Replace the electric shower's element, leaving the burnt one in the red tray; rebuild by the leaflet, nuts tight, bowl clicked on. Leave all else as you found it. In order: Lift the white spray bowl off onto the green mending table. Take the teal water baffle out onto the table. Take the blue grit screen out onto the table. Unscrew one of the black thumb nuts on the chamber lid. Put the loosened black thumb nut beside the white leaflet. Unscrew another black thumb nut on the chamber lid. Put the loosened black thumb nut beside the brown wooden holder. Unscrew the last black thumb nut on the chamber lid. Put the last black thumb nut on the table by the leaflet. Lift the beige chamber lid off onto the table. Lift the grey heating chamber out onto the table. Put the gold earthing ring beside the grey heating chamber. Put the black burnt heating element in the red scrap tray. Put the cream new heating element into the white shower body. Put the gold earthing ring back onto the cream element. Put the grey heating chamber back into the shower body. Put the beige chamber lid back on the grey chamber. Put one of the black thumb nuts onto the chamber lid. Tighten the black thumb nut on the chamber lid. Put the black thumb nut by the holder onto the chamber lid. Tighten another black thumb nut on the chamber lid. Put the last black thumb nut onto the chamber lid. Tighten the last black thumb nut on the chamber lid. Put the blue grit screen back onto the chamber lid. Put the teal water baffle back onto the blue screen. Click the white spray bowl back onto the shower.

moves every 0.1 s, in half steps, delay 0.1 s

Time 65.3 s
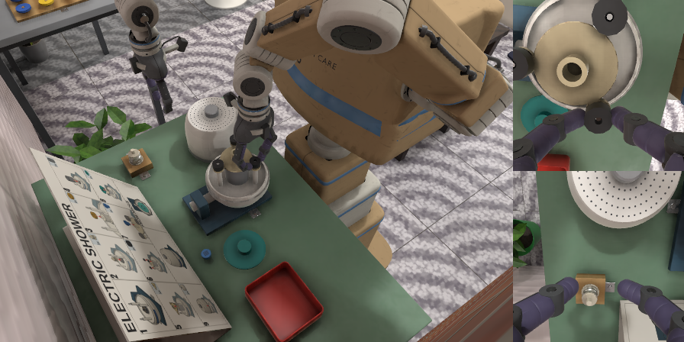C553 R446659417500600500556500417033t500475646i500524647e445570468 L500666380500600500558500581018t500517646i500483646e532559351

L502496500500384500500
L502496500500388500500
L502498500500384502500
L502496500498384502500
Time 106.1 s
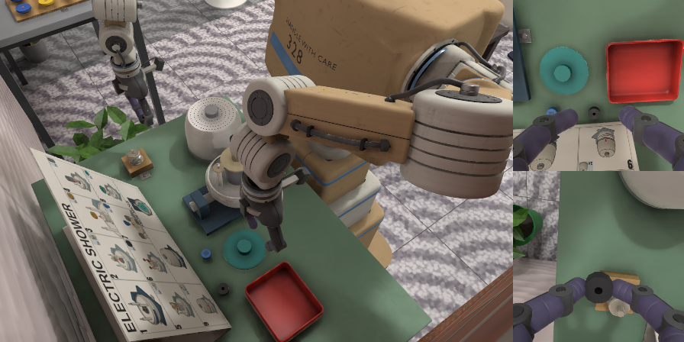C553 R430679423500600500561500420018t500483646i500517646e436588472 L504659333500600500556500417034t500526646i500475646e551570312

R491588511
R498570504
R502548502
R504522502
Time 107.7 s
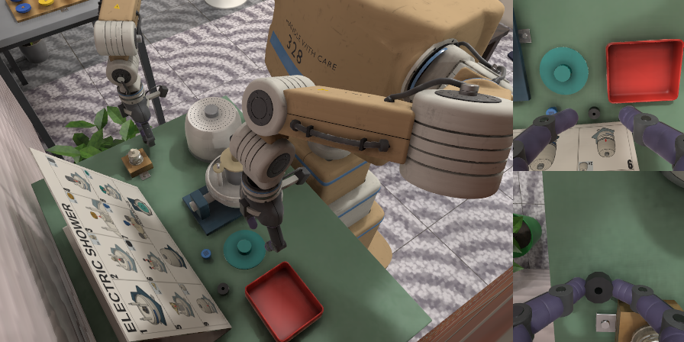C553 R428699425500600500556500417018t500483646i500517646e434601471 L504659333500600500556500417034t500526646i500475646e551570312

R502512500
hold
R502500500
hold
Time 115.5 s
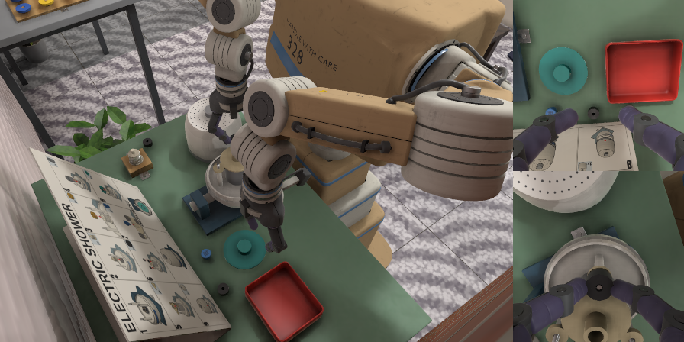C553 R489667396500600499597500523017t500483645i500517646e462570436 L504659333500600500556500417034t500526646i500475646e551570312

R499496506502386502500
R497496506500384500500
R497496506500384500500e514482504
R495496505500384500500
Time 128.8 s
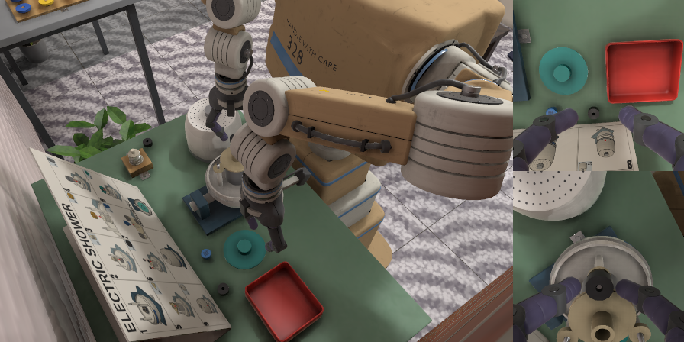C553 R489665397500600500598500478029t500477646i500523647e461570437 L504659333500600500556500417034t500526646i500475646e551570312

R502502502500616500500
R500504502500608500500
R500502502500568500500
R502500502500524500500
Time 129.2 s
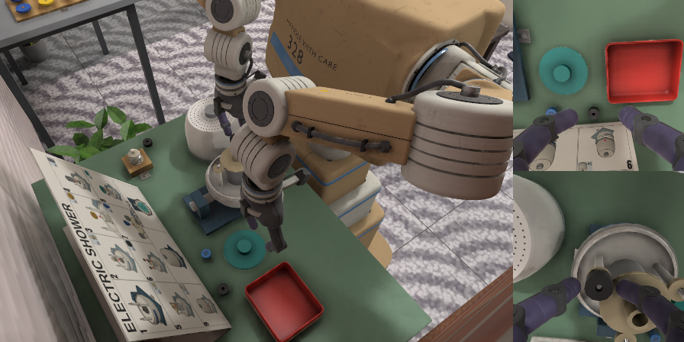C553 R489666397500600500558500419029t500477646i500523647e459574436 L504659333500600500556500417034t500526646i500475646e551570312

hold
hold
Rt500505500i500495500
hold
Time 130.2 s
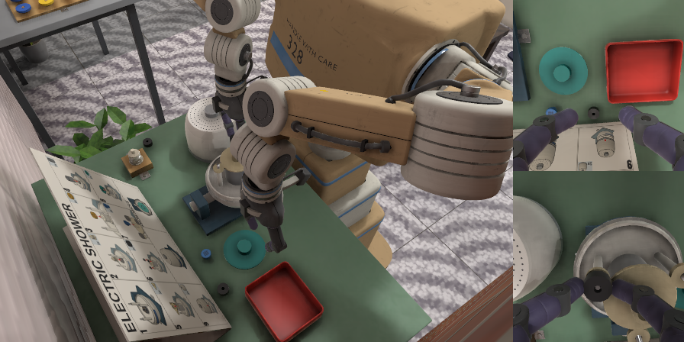C553 R489666397500600500549500413019t500482646i500517646e459574436 L504659333500600500556500417034t500526646i500475646e551570312

R501498504
Rt500511496i500484494
Rt500507498i500490497
Rt500508498i500488496
R502498502500494500500t500510497i500486495
R502498502500454500500t500511496i500484494e508488501
R501498504500410500500t500512495i500482492
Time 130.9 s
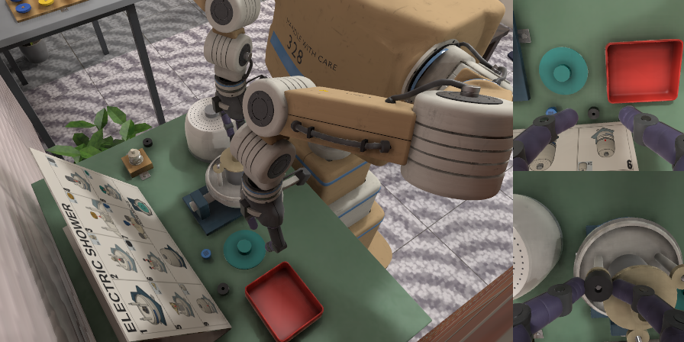C553 R489666397500600500554500416020t500481646i500518646e459574436 L504659333500600500556500417034t500526646i500475646e551570312

R501498504500390500500t500513495i500481492
R501498504500388500500
R500498504500386500500e510484503
R500496504500386500500
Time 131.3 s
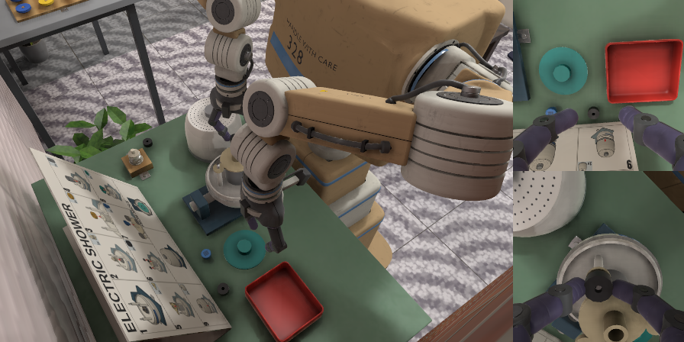C553 R489666396500600500598500481019t500482646i500517646e461571436 L504659333500600500556500417034t500526646i500475646e551570312

R500496504500386500500
R500498504500386500500
R498498504498384502500e514482502
R498496504498388500500
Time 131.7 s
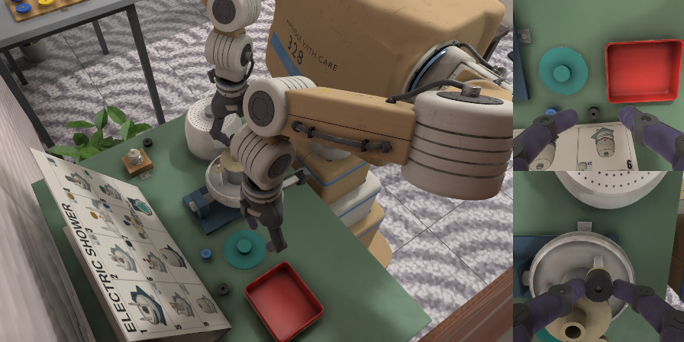C553 R489666396500600500572500570019t500482646i500518646e464567437 L504659333500600500556500417034t500526646i500475646e551570312

R498496504500388500500
R498498504500384500500
R498498504500384502500e518482500
R498496502500388502500
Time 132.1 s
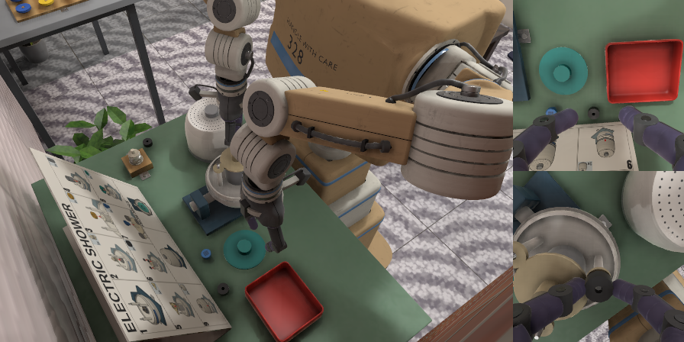C553 R489666397500600500495500600019t500482646i500518646e467563437 L504659333500600500556500417034t500526646i500475646e551570312

R498496502500388500500
R496498501498388500500
R498498502498388500500e518484502
R498496502500384500500
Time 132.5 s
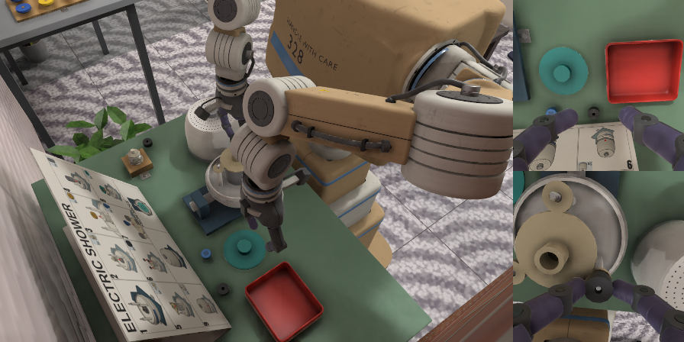C553 R489666397500600500422500563019t500482646i500518646e471560437 L504659333500600500556500417034t500526646i500475646e551570312

R498496500500386500500
R498496500498386500500
R498496500498386500500
R500496500498386500500e522488499
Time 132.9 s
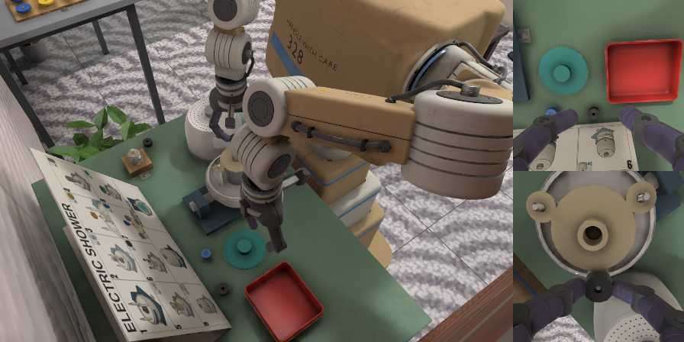C553 R489666397500600500400500495019t500482646i500517646e473558437 L504659333500600500556500417034t500526646i500475646e551570312

R500498500498384500500
R500496500500392500500
R500496500500432500500
hold
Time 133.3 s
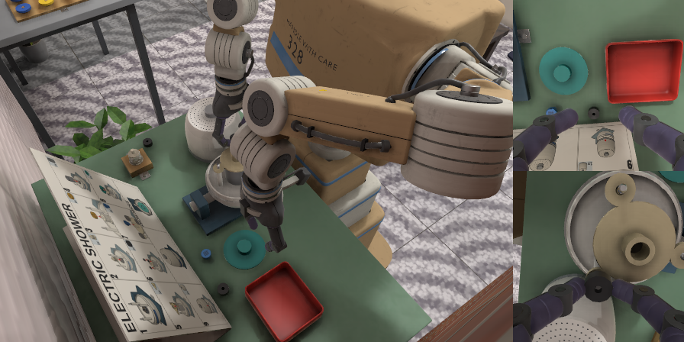C553 R489666397500600501436500423019t500482646i500517646e478555437 L504659333500600500556500417034t500526646i500475646e551570312

R502498500498496500500
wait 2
Rt500509497i500486495
Rt500503499i500495499
Rt500499500i500501500
Rt500497500i500503500
Rt500497500i500504500
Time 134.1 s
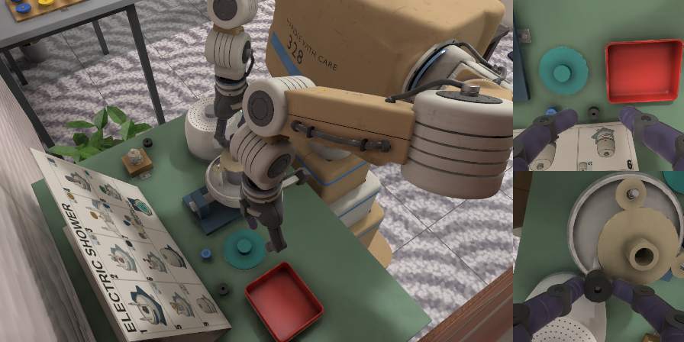C553 R489666397500600500438500422022t500480646i500519647e478555437 L504659333500600500556500417034t500526646i500475646e551570312

hold
R500498504
Rt500499500
Ri500501500
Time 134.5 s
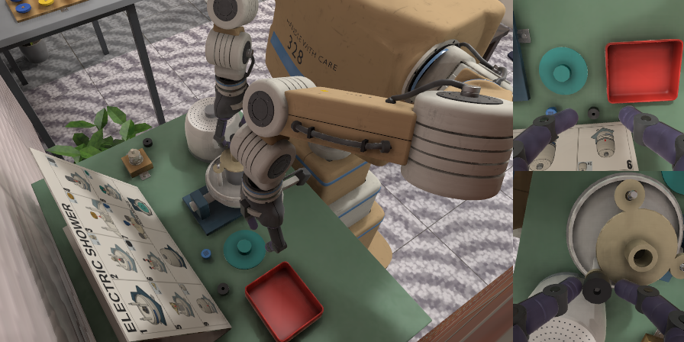C553 R489666397500600500438500422028t500477646i500522647e478555437 L504659333500600500556500417034t500526646i500475646e551570312

hold
R502496502500508500500
R502494502500548500500
R502492502500590500500
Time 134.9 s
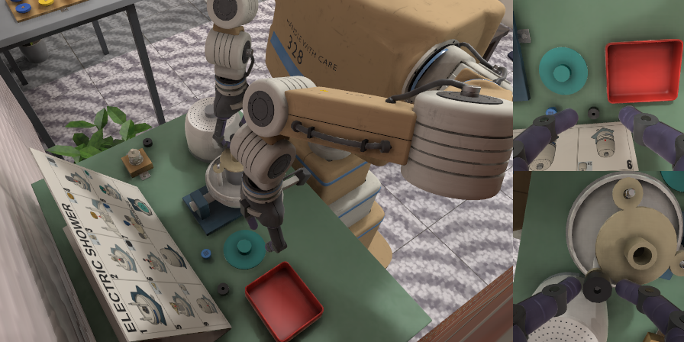C553 R489666397500600500426500432029t500477646i500523647e477556437 L504659333500600500556500417034t500526646i500475646e551570312

R500492504500608500500e486508500
R500496504500614500500
R502498502500616500500
R502498502500612502500
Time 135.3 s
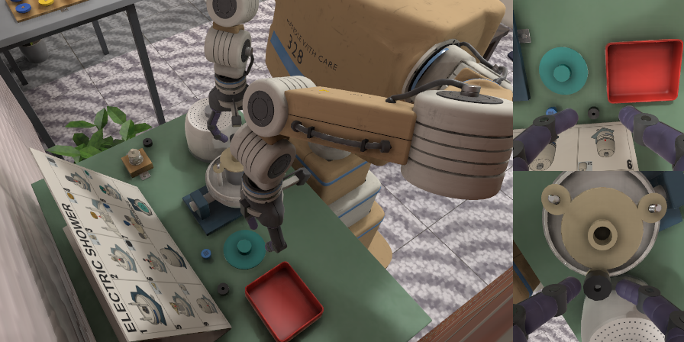C553 R489665397500600500400500498029t500477646i500523647e475557438 L504659333500600500556500417034t500526646i500475646e551570312

R500498502500612502500
R500498502500616500500e484512500
R502498502500616500500
R502498502500614500500
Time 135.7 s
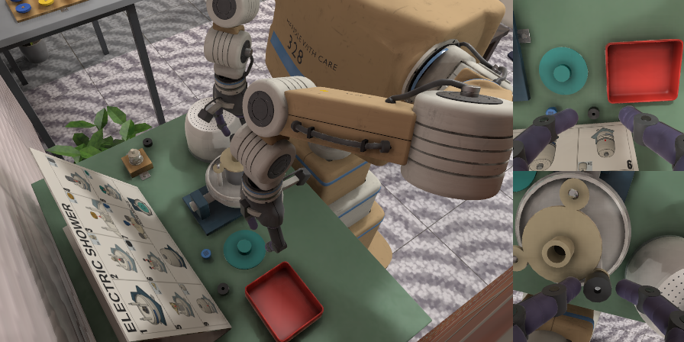C553 R489665397500600500432500573029t500477646i500523647e471560438 L504659333500600500556500417034t500526646i500475646e551570312

R501498504500614500500
R501498504500614500500
R501498504500614502500e488512497
R500498502500616502500
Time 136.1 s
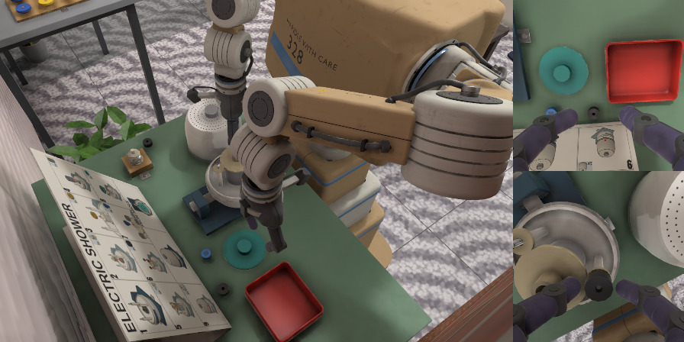C553 R489665397500600500511500599029t500477646i500523647e467563438 L504659333500600500556500417034t500526646i500475646e551570312

R502498502500612500500
R502498502500616500500e486516498
R500498502500616500500
R502498502500614500500
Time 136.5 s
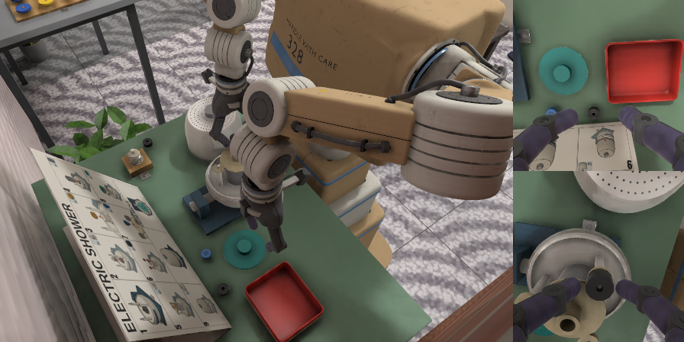C553 R489665397500600500587500549029t500477646i500523647e463567437 L504659333500600500556500417034t500526646i500475646e551570312

R502498502500614500500e488516499
R500500504500612500500
R500498502500614500500
R502498502500614500500
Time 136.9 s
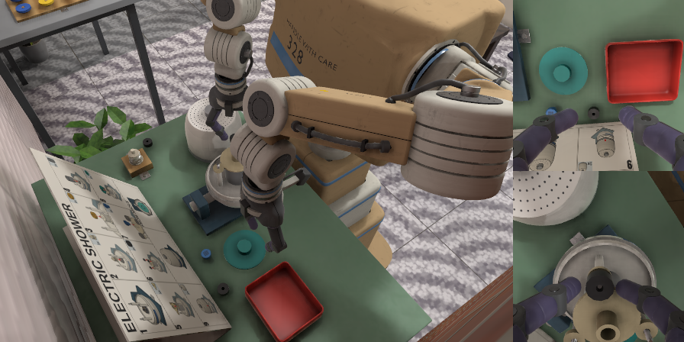C553 R489665397500600500597500477029t500477646i500523647e461569437 L504659333500600500556500417034t500526646i500475646e551570312

R502502502500614500500e490516497
R502506502500606500500
R502504502500568500500
R502500502500526500500
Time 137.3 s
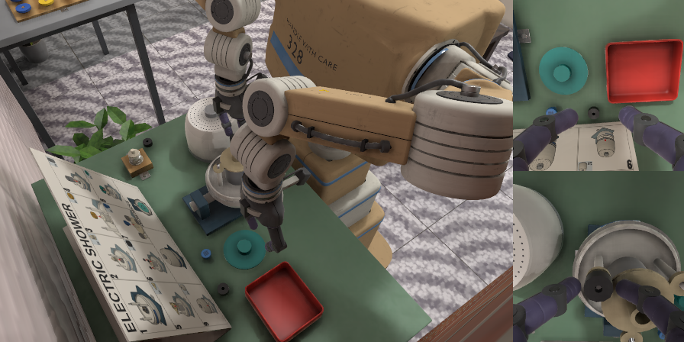C553 R489667397500600500550500414029t500477646i500523647e459574436 L504659333500600500556500417034t500526646i500475646e551570312

hold
hold
Rt500505500i500495500
hold
Rt500505500i500495500
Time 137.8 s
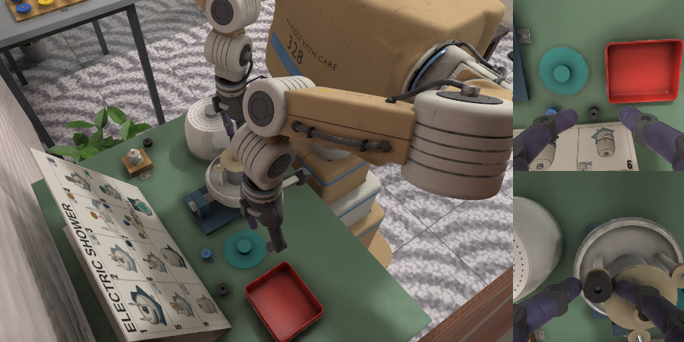C553 R489666397500600500549500413023t500480646i500520647e459574436 L504659333500600500556500417034t500526646i500475646e551570312

Rt500501500i500495500
Rt500504498i500495498
Rt500509496i500488495
Rt500514495i500482492
Rt500514495
Ri500482493
hold
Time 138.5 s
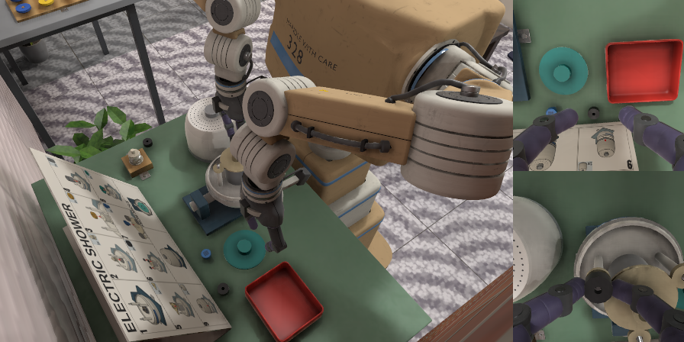C553 R489667397500600500549500413018t500482646i500517646e459574436 L504659333500600500556500417034t500526646i500475646e551570312

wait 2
R502496502498492500500
R502496502498454500500
R502496502500412500500
R502496502500390502500e514480502
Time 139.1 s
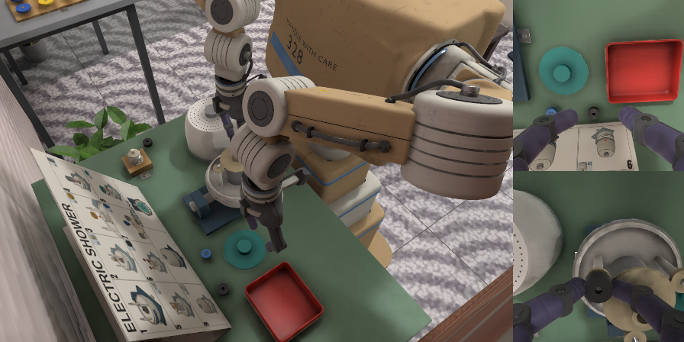C553 R489667397500600500560500420018t500482646i500517646e459574436 L504659333500600500556500417034t500526646i500475646e551570312

R502496502500386500500
R500496504500384500500
R500496504500384500500
R500496504500388500500e514482500
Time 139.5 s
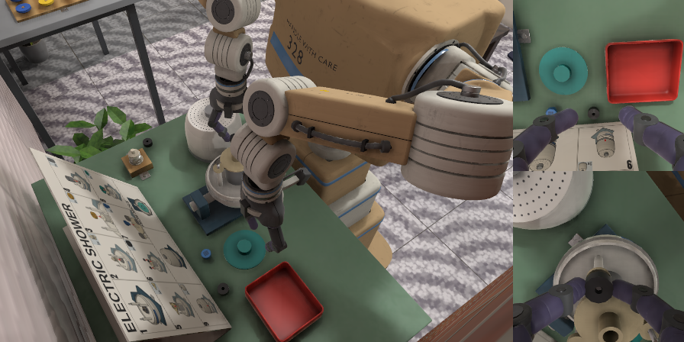C553 R489666397500600500600500492018t500483646i500517646e461570436 L504659333500600500556500417034t500526646i500475646e551570312

R500496504500386500500
R500496504500386502500
R500496504500388502500
R500496504500386500500e516484502
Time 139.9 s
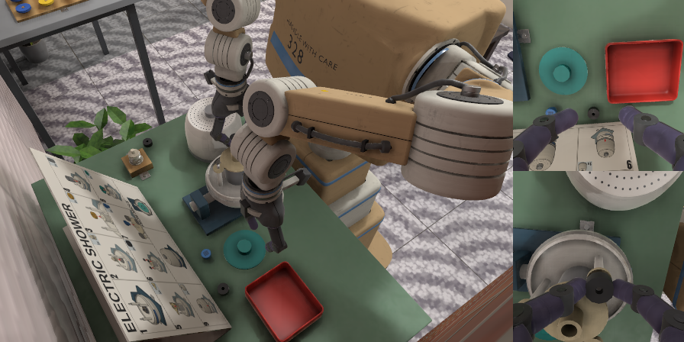C553 R489666397500600500565500576018t500483646i500517647e465566436 L504659333500600500556500417034t500526646i500475646e551570312

R500496504500384500500
R498496504500384500500
R498496504500386500500
R498496502498388500500e516484502
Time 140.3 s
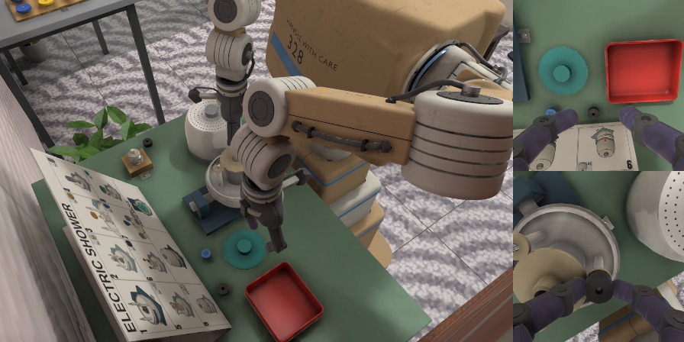C553 R489666397500600501495499600018t500483646i500517647e467563437 L504659333500600500556500417034t500526646i500475646e551570312

R498496502498384500500
R498496502498384500500t500512495i500481491
R498496502500386500500
R498496502500384500500e520486499
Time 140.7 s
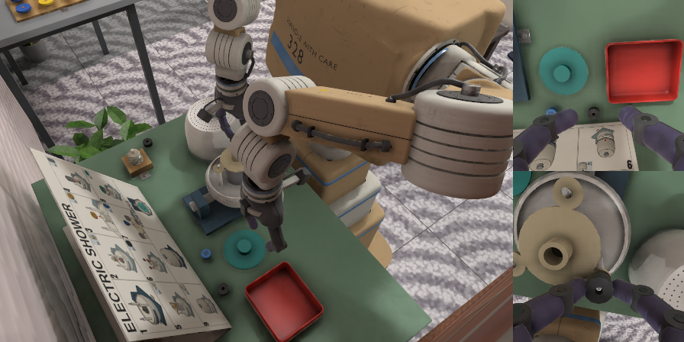C553 R489666397500600500416500554018t500483646i500517646e471560437 L504659333500600500556500417034t500526646i500475646e551570312

R500496500498386500500
R500496500498388500500
R500498500500386500500
R500498502500386500500
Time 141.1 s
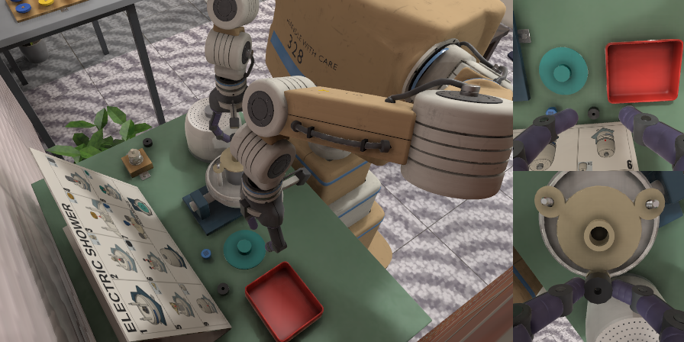C553 R489666397500600500404500473018t500482646i500516646e475557437 L504659333500600500556500417034t500526646i500475646e551570312

R502496502498394500500i500483493e520488501
R502494502498432500500
R502492502500478500500
R500494502500496500500
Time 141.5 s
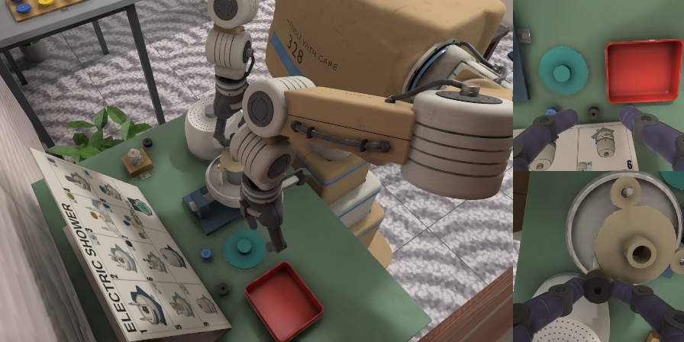C553 R489666397500600500437500422018t500482646i500516646e479555437 L504659333500600500556500417034t500526646i500475646e551570312

hold
hold
R502480502
R502462502500504500500
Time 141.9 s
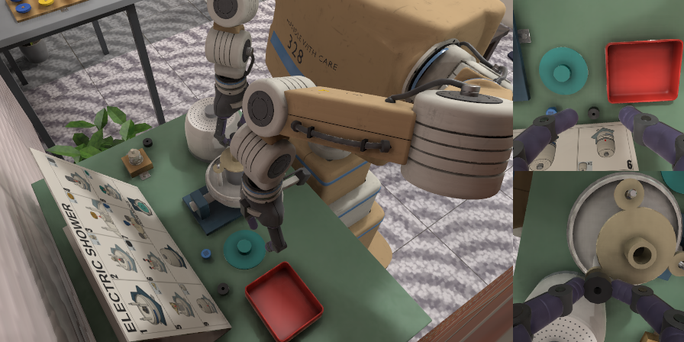C553 R489665397500600500438500422018t500482646i500516646e479555437 L504659333500600500556500417034t500526646i500475646e551570312

R500450502500520500500
R496448501500542500500
R484460500500570500500
R472478497500592500500
